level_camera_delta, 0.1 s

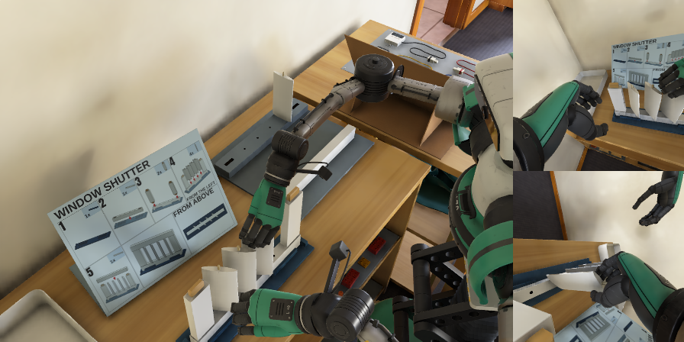R -3 965 718, -42 91 0, -3 -1 -100, 26, tips 11 26 124, 21 67 126, 4 67 126, -13 70 122, -27 73 109. L 8 867 477, -15 92 36, 98 19 -9, 44, tips 12 -17 124, 21 -76 126, 4 -77 125, -12 -77 121, -28 -79 109. Base. Camera 1174, 0 72 69, 100 0 0

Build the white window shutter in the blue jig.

R500485500500500500501t500500500i501499500m501501499l500500500 L500500500500500500501t500501500i500500500m499500500r500501500l501500500 B500500500
